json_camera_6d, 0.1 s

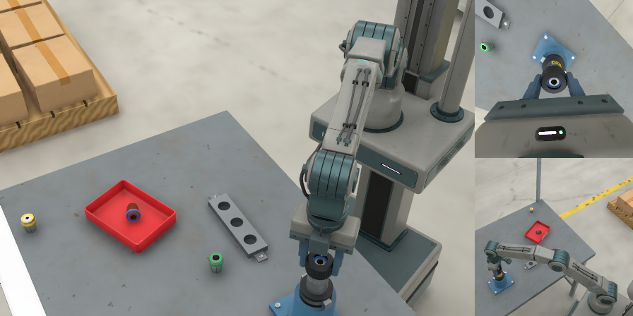R 150 192 1134, 0 74 67, 94 23 -26, 49. Base. Camera 1096, 0 -74 -67
{"arm": {"position": [0.150, 0.192, 1.134], "rotation": [0.344, -0.632, 0.694, 0.939, 0.229, -0.257], "gripper": 0.049}, "base": [0.000, 0.000, 0.000]}

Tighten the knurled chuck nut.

{"arm": {"position": [0.149, 0.193, 1.134], "rotation": [0.757, -0.437, 0.486, 0.654, 0.511, -0.558], "gripper": 0.039}, "base": [0.000, 0.000, 0.000]}
